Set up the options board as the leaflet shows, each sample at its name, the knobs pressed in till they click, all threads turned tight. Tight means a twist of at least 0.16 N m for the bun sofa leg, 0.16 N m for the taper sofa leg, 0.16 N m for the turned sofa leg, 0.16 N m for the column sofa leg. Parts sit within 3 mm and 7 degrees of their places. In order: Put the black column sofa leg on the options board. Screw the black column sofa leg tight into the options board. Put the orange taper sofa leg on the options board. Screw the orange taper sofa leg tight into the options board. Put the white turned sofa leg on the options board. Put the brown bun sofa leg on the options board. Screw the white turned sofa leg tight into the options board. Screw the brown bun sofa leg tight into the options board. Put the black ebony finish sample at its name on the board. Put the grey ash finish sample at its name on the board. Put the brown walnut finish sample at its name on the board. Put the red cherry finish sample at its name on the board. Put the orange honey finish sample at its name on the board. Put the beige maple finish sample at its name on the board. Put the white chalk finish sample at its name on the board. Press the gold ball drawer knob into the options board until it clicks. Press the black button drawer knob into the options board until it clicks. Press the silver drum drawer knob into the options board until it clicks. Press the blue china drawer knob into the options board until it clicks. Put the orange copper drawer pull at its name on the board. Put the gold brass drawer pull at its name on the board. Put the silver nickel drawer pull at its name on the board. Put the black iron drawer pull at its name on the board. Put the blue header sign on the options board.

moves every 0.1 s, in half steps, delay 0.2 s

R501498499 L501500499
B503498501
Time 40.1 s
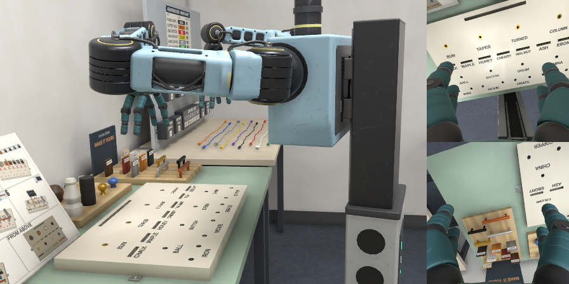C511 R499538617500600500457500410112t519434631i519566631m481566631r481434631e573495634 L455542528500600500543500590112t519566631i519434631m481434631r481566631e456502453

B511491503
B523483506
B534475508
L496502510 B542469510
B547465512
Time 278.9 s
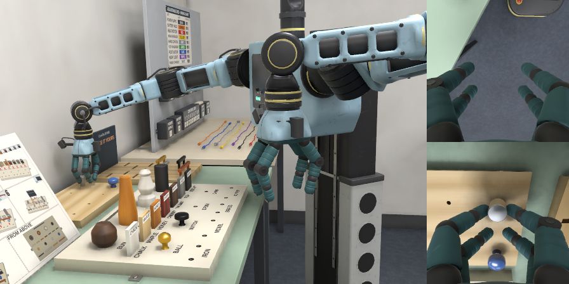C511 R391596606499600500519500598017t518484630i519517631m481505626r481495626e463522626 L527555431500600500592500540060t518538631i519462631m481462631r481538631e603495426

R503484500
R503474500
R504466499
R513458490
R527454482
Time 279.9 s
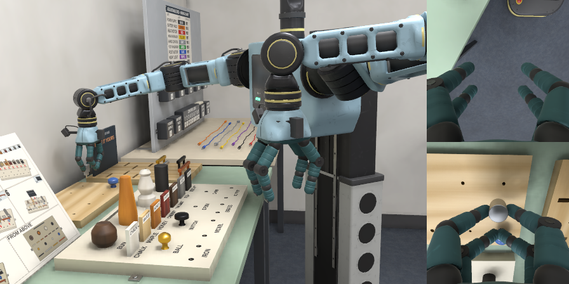C511 R402582598498600500519500598017t518484630i519517631m481505626r481495626e469515635 L527555431500600500592499540060t518538631i519462631m481462631r481538631e603496426

R607460426
R608464425500500497500
R610468426
R611472425
R613476426500500497500
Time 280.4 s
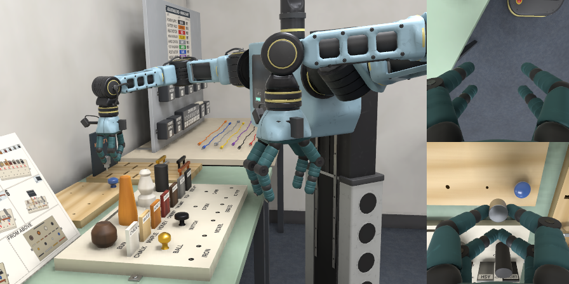C511 R422574584499600501519499598017t518484630i519517631m481505626r481495626e474513640 L527555431500600500592499540060t518538631i519462631m481462631r481538631e603496426

R613480426
R613484426
R615490427500500497500
R615496427e467500463
R617502428501502496500e460504453
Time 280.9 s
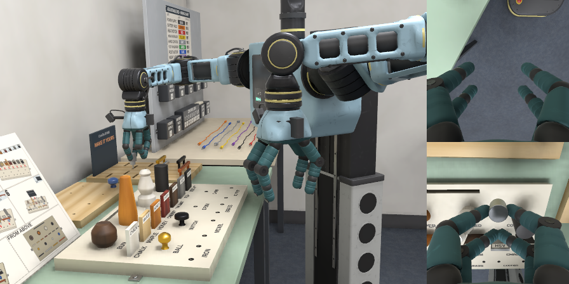C511 R448570566499600502519499598017t518484630i519517631m481505626r481495626e472513638 L527555431500600500592500540060t518538631i519462631m481462631r481538631e603496426

R615510429e454506439
R615520429
R613532432
R607546438
R597560445
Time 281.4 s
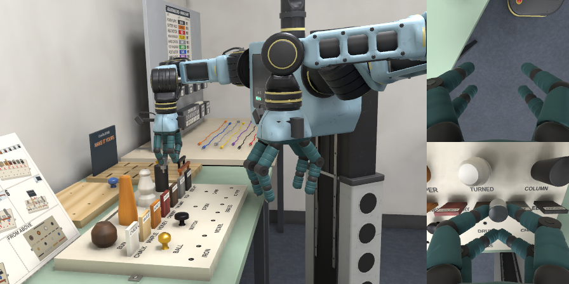C511 R470572552500600503520497598017t518484630i519517631m481505626r481495626e462516625 L527555431500600500592500540060t518538631i519462631m481462631r481538631e603495426

R576568457
R553568471
R528554486
R514536495
R507520502
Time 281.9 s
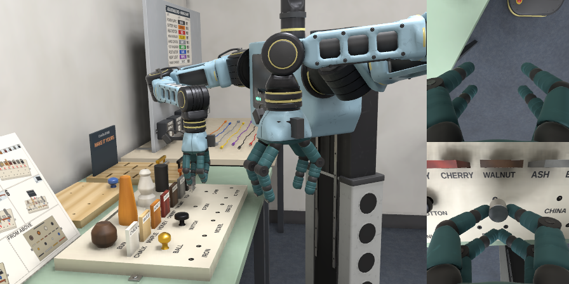C511 R487585542501600503520497598017t518484630i519517631m481505626r481495626e457525611 L527555431500600500592500540060t518538631i519462631m481462631r481538631e603495426

R503510500
R501504501
hold
hold
hold
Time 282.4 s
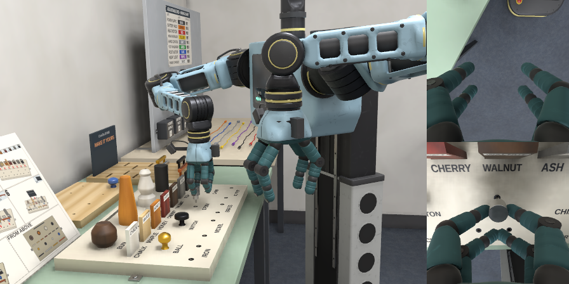C511 R488589542501600502520498598017t518484630i519517631m481505626r481495626e458526610 L527555431500600500592500540060t518538631i519462631m481462631r481538631e603495426

Rt500523489i500462476
R501500504
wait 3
R501502501
R500504500501500501500
R500508500
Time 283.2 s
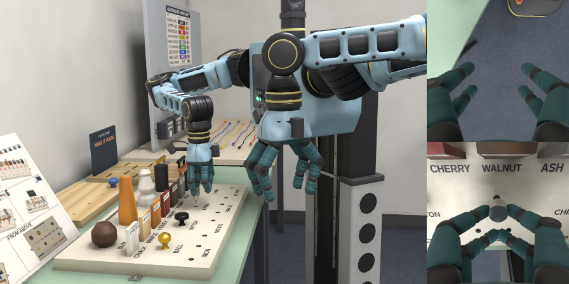C511 R488589542501600502520498598017t518484630i519517631m481505626r481495626e458526611 L527555431500600500592500540060t518538631i519462631m481462631r481538631e603495426

R499512501
R500512503
R500512503
R501512501
R501512501
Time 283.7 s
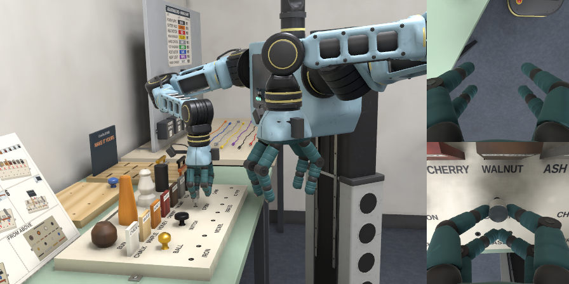C511 R488592542501600503520497598017t518484630i519517631m481505626r481495626e458527610 L527555431500600500592500540060t518538631i519462631m481462631r481538631e603495426

R501510501
hold
R501504501
hold
hold
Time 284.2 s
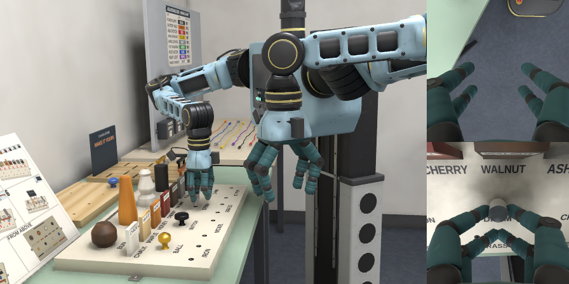C511 R488594542501600503520497598017t518484630i519517631m481505626r481495626e458528610 L527555431500600500592500540060t518538631i519462631m481462631r481538631e603495426

hold
R500504503
R500510503
R500516503
R501518501
R501520501
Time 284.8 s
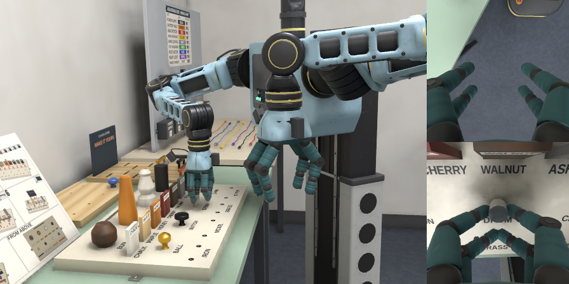C511 R488595542500600503520497598016t518484629i519517630m481505626r481495626e458529610 L528555431500600500592500540060t518538631i519462631m481462631r481538631e603495426

R503522503i500463477
hold
R501518504
R501512504
R501504504
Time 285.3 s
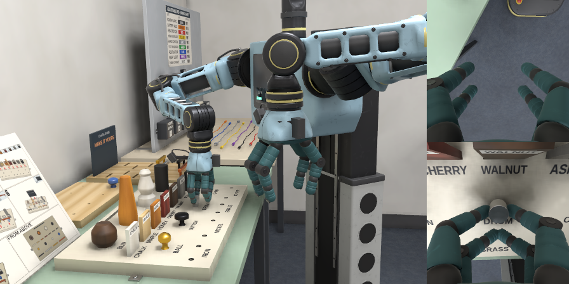C511 R488595542499600503520497598016t518485629i519517630m481505626r481495626e458529609 L528555431500600500592500540060t518538631i519462631m481462631r481538631e603495425

R501496504
R501492504e499490501
R503490503
R503490503
hold
hold
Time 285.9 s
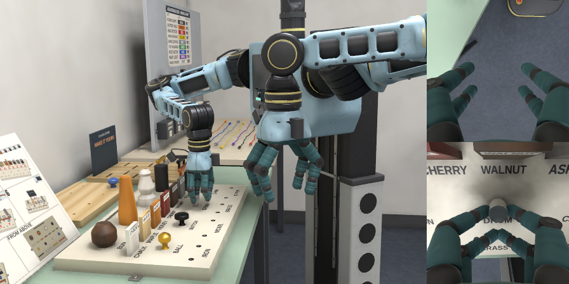C511 R488594542500600503520497598017t518484630i519517630m481505626r481495626e458528610 L527555431500600500592500540060t518538631i519462631m481462631r481538631e603495426

Rt500519492i500471485m500482490r500518490
R501492501t500507498i500489496m500494497r500506497
Rt500499500i500501500m500501500r500499500
R501492501t500497500i500503500m500503500r500497500
R501490501t500495500i500505500m500504500r500496500
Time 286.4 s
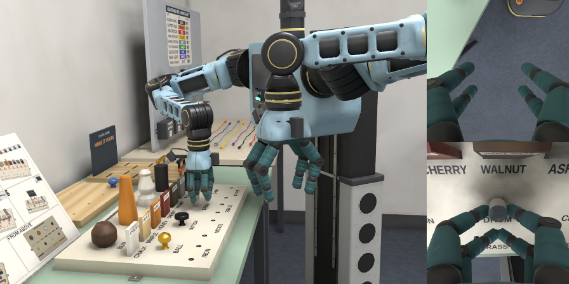C511 R488594542501600503520497598019t518482630i519518631m481506627r481494627e458528610 L527555431500600500592500540060t518538631i519462631m481462631r481538631e603495426

R501486501t500488500i500511500m500516503r500484503
R500478503t500491501i500509500m500518504r500482504
R500470503m500516503r500484503
R491460503500496500500m500510502r500490502
R479452501500494500500
